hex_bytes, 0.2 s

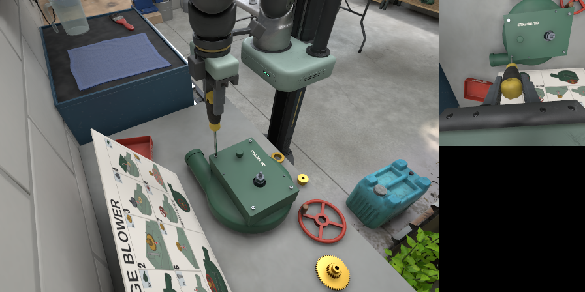R -18 339 431, -2 100 -1, 48 0 -88, 32. Camera 629, -1 74 67, 100 2 0

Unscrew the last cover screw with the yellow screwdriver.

7FE8007D98047FF87ACBA
